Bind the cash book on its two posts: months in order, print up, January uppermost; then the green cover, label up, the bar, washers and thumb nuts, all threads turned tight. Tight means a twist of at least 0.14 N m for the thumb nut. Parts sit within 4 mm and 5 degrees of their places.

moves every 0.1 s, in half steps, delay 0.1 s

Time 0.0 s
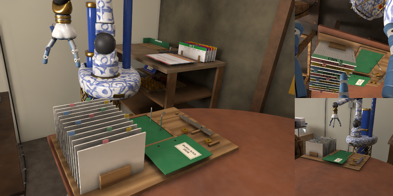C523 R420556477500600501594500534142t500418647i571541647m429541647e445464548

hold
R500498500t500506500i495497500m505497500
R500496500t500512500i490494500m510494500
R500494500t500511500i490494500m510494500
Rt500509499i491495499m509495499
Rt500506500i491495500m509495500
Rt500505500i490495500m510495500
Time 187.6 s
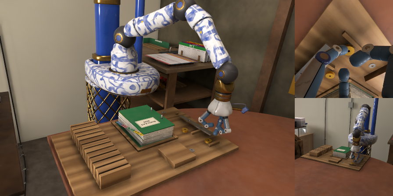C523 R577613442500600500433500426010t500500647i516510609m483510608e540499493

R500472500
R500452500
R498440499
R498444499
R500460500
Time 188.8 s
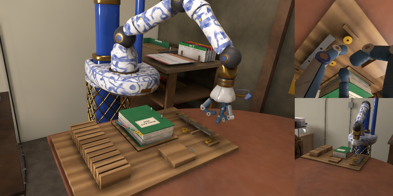C523 R577599442501600500432500426012t500498648i517510611m483510611e537491496

Rt500434501i543525533m457525533
Rt500443494i546526517m455526517
Rt500465492
Rt500484494
Rm496502499
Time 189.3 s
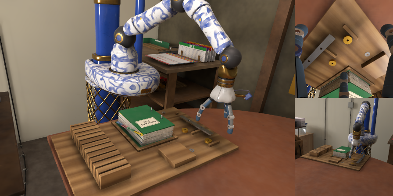C523 R577599442500600500432500426142t500422648i569539647m432540647e537491496

hold
R499500504498492499500t500506500i495497500m505497500
R497504508498476499500t500512500i490495500m510494500
R494508517500450500500t500513500i490495500m510494500
R491512526499422502500t500509499i491495499m509495499
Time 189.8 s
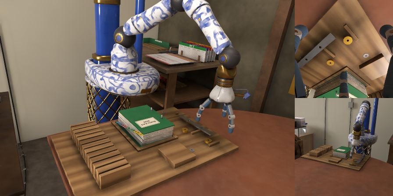C523 R576600444501600499442500419129t500427647i563536647m437536647e536490497

R486514533499402502500t500506500i491495500m509495500
R485514537500394500500t500504500i491494500m509495500
R485516537500392500500t500505500i490494500m510494500
R487516538500392500500t500506500i490494500m510494500
R486516540500392500500t500508500i490494500m510494500
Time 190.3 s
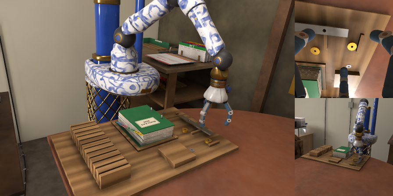C523 R573604453500600500528500404101t500438647i549528647m451528647e531485494

R485516537500392500500t500508500i490494499m510494499
R485518537497392501500t500509500i490494495m510494495
R487518538497392501500t500508500i490494491m510494491
R486516540500390500500t500508500i489494487m510494487
R485516537500390500500t500510496i496498494m504498494
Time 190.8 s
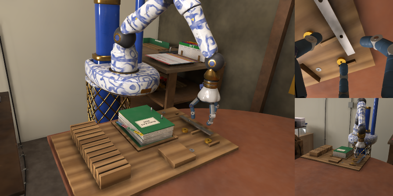C523 R570608463501600499595499470068t500450647i533519640m467519640e526483491

R486518535499396502500t500512492i497498495m503498495
R488520534499402502500t500512489
R490520528500422500500t500510492i498499499m502499499
R494516517500450500500t500510498i490494494m510495494
R497512509500474500500t500499500i500500499m500500499
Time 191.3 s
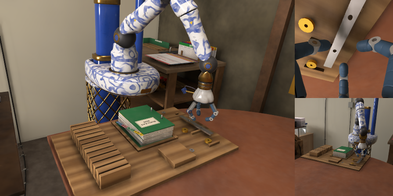C523 R567613471501600500586500551048t500468636i528516633m472516634e523483487

R499506504t500500497i501501499m499500499
Rt500498497i505503502m495503502
hold
Rt500500499m499501501
Rt500500499
hold
R500496500
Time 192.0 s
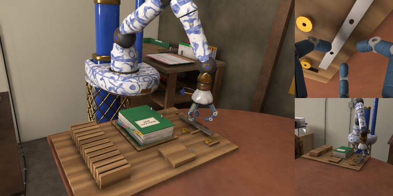C523 R566614472501600500582500557048t500468633i528516633m472516633e523484486

R498488499
R498486499500502500500
hold
R499500502500504500500
R497508501
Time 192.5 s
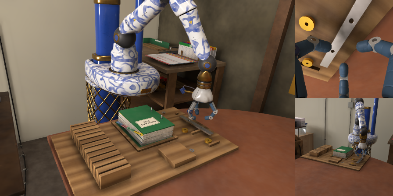C523 R566612472501600500583500556048t500468633i528516633m472516633e522483486

R497510501
hold
R500502500
hold
hold
R500492500
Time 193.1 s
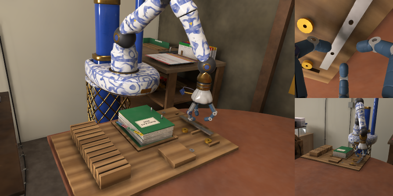C523 R566614472501600499584500555048t500468633i528516633m472516633e522484486

R500486500
hold
R500498500
R499508502
R499514502
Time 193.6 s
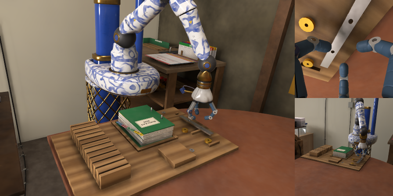C523 R566613472501600499584500555048t500468633i528516633m472516633e522483487

R500510500
hold
hold
hold
R500492500
R500486500
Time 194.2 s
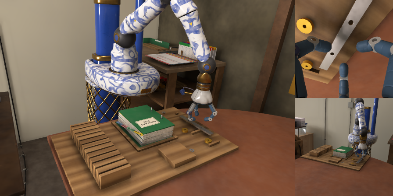C523 R566614472501600500584500555048t500468633i528516633m472516633e523484486

hold
hold
R500506500
R499512502
hold
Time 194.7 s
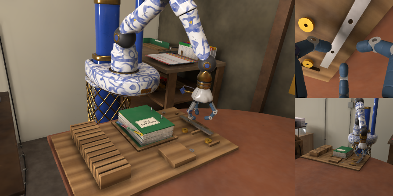C523 R566613472501600500584500555048t500468633i528516633m472516633e522483487

hold
R498500499
hold
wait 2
R500492500
R501486498
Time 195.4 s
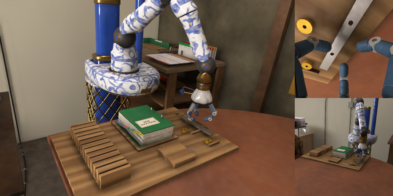C523 R566614472501600500584500555048t500468633i528516633m472516633e523484486

R501488498
R503496497
R503506497
R503512499
R501510498
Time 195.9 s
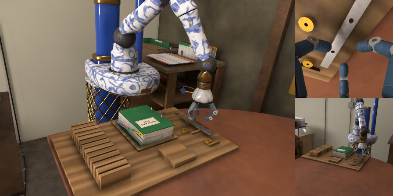C523 R566613471501600500584500555048t500468633i528516633m472516633e522483486

hold
hold
hold
R497510503
R494520506
R491528508
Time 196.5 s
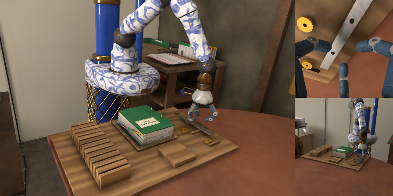C523 R566615471501600499584500555048t500468633i528516633m472516633e523484486

R492528506
R492524504
R496518501
R498512499
R498508499
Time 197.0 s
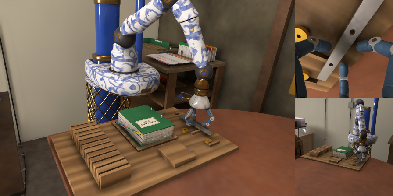C523 R564621473501600500584500555048t500468633i528516633m472516633e526488485

hold
hold
Rt500502500i497499500m502499500
Rt500504500i496498500m504497500
Ri496498500m504497500
Ri496497500m504497500
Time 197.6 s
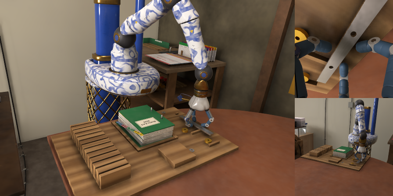C523 R564622472501600500584500555044t500470633i526515633m474515633e526488485

Rt500505500i496497500m505498500
Rt500506500i496497500m505498500
Ri496498500m505498500
Rt500501500i496498500m504497500
Rt500497500i495498500m504497500
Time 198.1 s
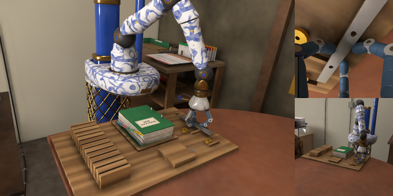C523 R564622472501600500584500555031t500476633i520512633m480512633e526488485

Ri496497500m505496500
Ri496497500
Ri496497500m505497500
Ri495497500m505497499
Ri495497500m505497499
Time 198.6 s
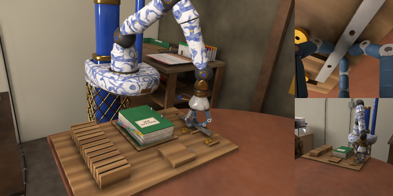C523 R564622472501600499584500555025t500473633i515509633m486509634e526488485

Ri495497499m505496499
Ri495496499m505496499
Ri495496499m505496499
Rt500495500i495496499m505496499
Ri500499499m505496499
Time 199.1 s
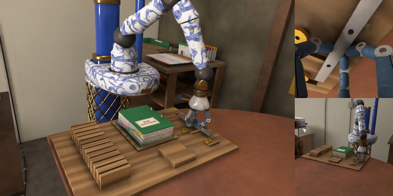C523 R564622473501600499584500555017t500472633i509506634m491506634e526488485

Rt500500499i496497496m505496496
Rt500507498i491495492m508495492
Rt500511496i487493489m511493488
hold
Rm511493490
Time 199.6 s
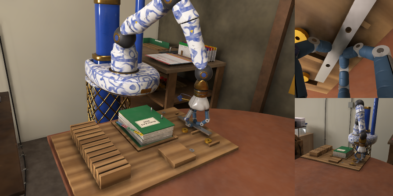C523 R564622472501600500584500555013t500469633i507503631m495503632e526488485

hold
Rt500509496
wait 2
R500496500
R498488499
R492470499
R484452499
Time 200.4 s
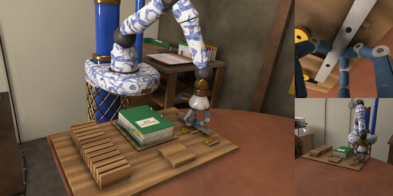C523 R564621472501600500584500555013t500470633i506503631m495504632e526488485

R468434495499500502500
R450424491501502503500
R436424491501502503500
R425434489501502503500
R415456490
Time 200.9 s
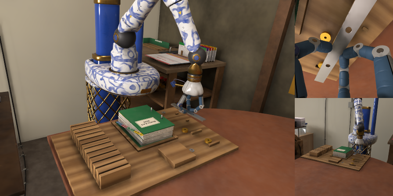C523 R552604471500600499584500554013t500470633i506503631m495504632e512475488

R407476487501502503500
R398490484501504504500
R395498485
R403504486499502504500
R417508488499502504500
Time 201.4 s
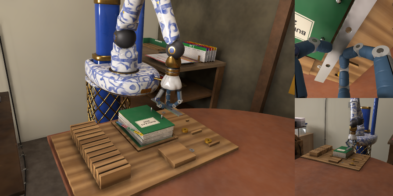C523 R527599468498600500585502552013t500470633i506503631m495504632e497466491

R444512491
R468512495
R487508500
hold
hold
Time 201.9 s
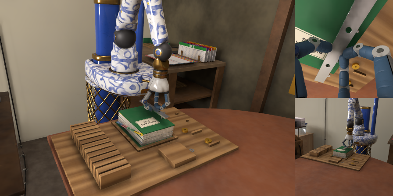C523 R516602466497600499586503551013t500470633i506503631m495504632e492465490

hold
R506502502501500503500
R511504506
R516508510501502503500
R516510510502502501500
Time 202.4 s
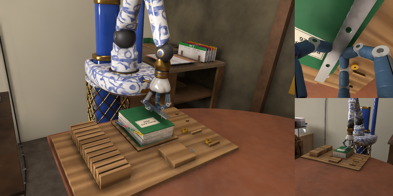C523 R518602467496600500586504551013t500470633i506503631m495504632e494466490

R514510509502500501500
R509510505502500501500
R504510501
R500512500
R500514500
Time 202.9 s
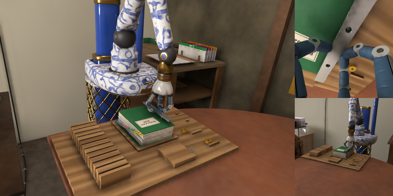C523 R520605469495600501586504550013t500470633i506503631m495504632e497468488

R500516500
R500514500
R500510500
hold
hold
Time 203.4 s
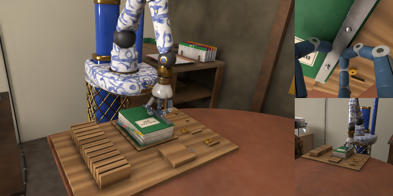C523 R520609469495600501586503551013t500470633i506503631m495504632e499470486

hold
Rt500505498i494497496m506496495
Rt500501500i499500500m501500500
Rt500499501i501500500m499500500
Ri502501500m499501500
Rt500498503i502501499m498501499
Rt500497504i502502499m498501499
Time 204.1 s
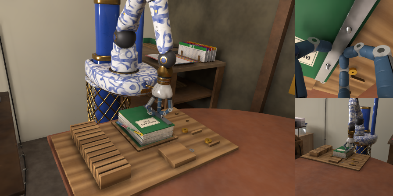C523 R520609469495600501586504551016t500469634i508504632m494504632e499470486

Rt500490511i511507500m489506500
Rt500487511i516509501m484509501
Rt500487510i516509501m483510501
Ri510506501
Rt500488505
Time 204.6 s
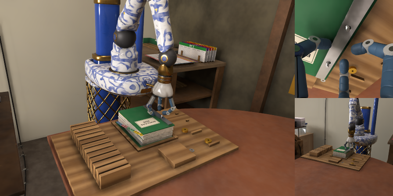C523 R521607469495600500586504551039t500467641i522512632m480512632e500469487

Rt500489503m497501500
Rt500488503
Rt500491501
Rt500487503
Rt500488502
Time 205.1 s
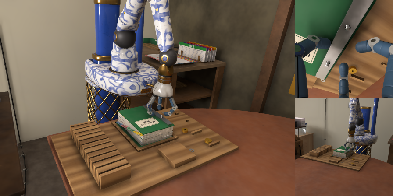C523 R521607469494600500586505551048t500466640i526515632m473515633e500469487

Rt500486503
hold
Rt500489503
hold
Rt500492503
R498502499t500493502
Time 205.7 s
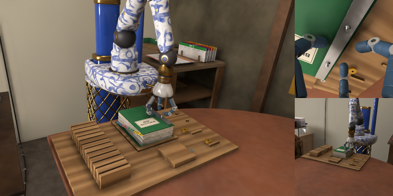C523 R521608469494600500586505551052t500460639i526515632m473515633e500470487

R497490501t500494502
R500474513t500506500i496498500m504497500
R504460531t500522491
R514464558499498496500i496497500m504498500
R523484588499496496500t500513494i496497500m505498500
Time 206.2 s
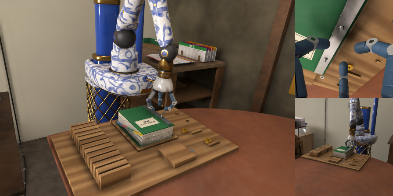C523 R521602473495600501586504551040t500470636i523514632m476513633e497466491

R525510606499496496500t500495500i498499499m502499499
R525536606499498496500t500498498i492495495m509495495
R524554589501498496500t500502499i498499500m502499500
R516540552
R506516519
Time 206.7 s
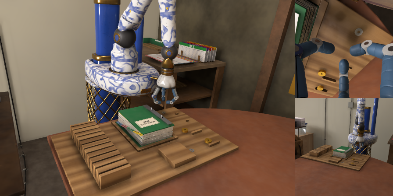C523 R528608497499600500585501553028t500475632i518510631m483510631e510465503

hold
hold
R501500498m499500500
hold
B496500500
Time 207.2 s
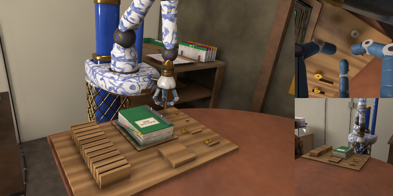C523 R528609498499600500585501553028t500477632i519511632m481511632e513467503

B485500500
B474500500
B472500500
B482500500
hold
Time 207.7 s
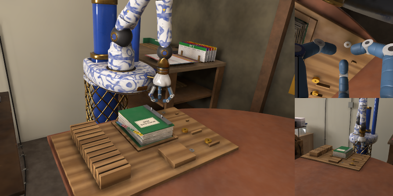C523 R523609506499600500585501553029t500477632i519511632m480511632e509467510

hold
hold
hold
hold
hold
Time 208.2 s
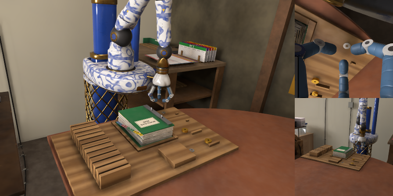C523 R523609506499600500585501553029t500477632i519511632m480511632e508467511

R504508499
R513520498
R522534497
R527542496501498498500
R524538498
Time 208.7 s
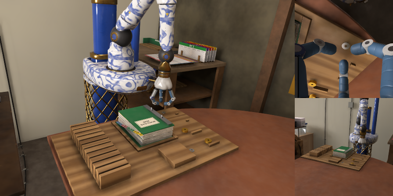C523 R526614505499600500585501553029t500477632i519511632m480511632e513470510

R518526498
R510514501
hold
hold
R498498499
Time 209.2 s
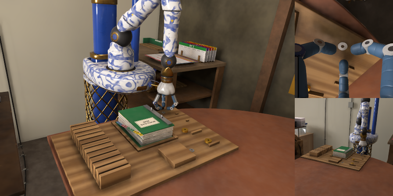C523 R529619505500600500584500554029t500477632i519511632m480511632e520476509

R498500499
R501512498
R501522496
R501526496
R499524497
R498516499
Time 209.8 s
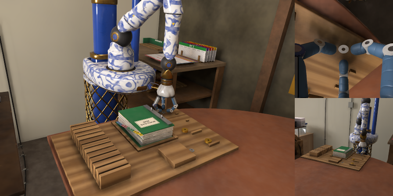C523 R529623505500600501584500554029t500477632i519511632m480511632e523479508

R500510500
hold
hold
Rt500502501i498499501m502499501
Rt500505501i496498501m504498501
hold
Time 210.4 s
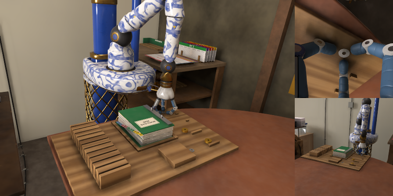C523 R529625505500600500584500554028t500477632i519511632m481511632e525481508

Rt500504500i496498500m505498500
Rt500504500i495497500m505498500
Rt500504500m505498500
Rt500504500i496497500m504497500
Rt500504500i496497500m504497500
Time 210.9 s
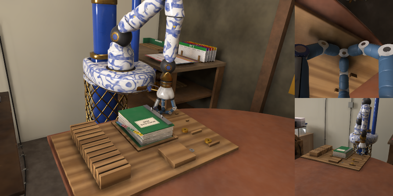C523 R529625505500600500584500554016t500484633i513508633m486508633e525481508

Rt500499500i499500500m501499500
Rt500502498i497498497m503498497
Rt500503497i495497496m505497496
Ri495498497
hold
hold
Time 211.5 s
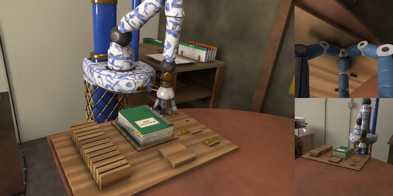C523 R529625505500600500584500554014t500484632i512507632m487507632e525481508

R500498500
R500492500
R499478497
R497462490
R496440469
R494422445
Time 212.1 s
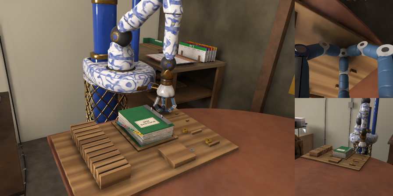C523 R529621504500600500584500554014t500484632i512507633m487507633e521477508

R489416420
R484420404
R483440389500500500500
R484460380
R484482380
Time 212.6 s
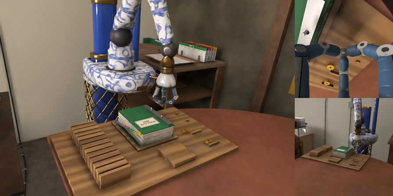C523 R526602483500600500584500554014t500484632i512507633m487507633e493466499

R485494391
R489504422
R493508453
R498506480
hold
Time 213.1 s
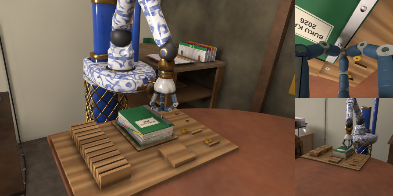C523 R523600460500600501584500554014t500484632i512507633m487507633e485471489

hold
hold
R500504500
R498510499
R498516499
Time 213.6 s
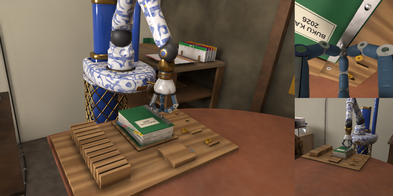C523 R523601459500600500584500554014t500484632i512507633m487507633e485472488

R498520499
R500518500t500503499i496497497m506498497
R500512500
R500512500
R500512500
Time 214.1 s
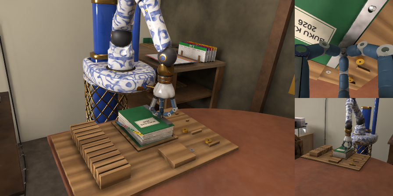C523 R522605459500600500584500554014t500484633i512507633m487507633e487474486

R500512500
R500508500
R500506500
R500502500
hold
